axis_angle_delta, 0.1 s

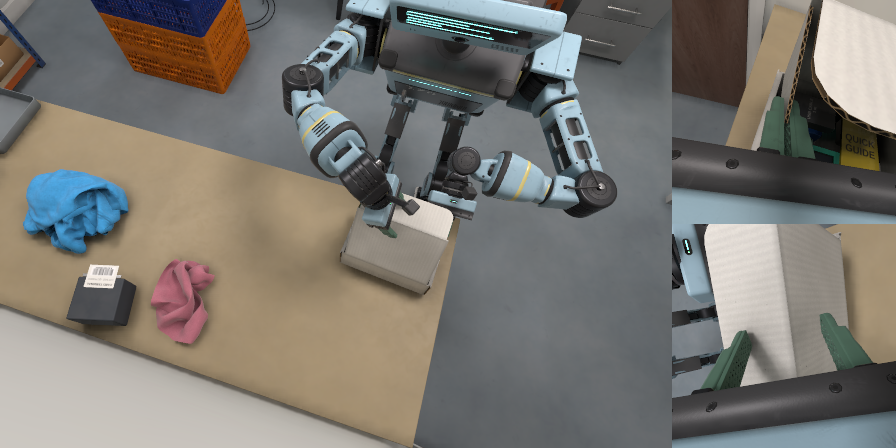R 590 -11 992, -14 42 -90, 99 1 -15, 71. L 572 113 898, 88 3 -48, 5 -100 3, 3. Base. Camera 1007 -27 1848, -38 -12 -92, -32 95 1

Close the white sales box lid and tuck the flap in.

right position: 0.2 0.1 -2.5; rotation: -0.33 -0.94 0.05 0.4; gripper: 5.5
left position: 0.1 0.0 0.1; rotation: 0.74 0.58 0.33 1.5; gripper: 0.0
base: 0.0 0.0 0.0
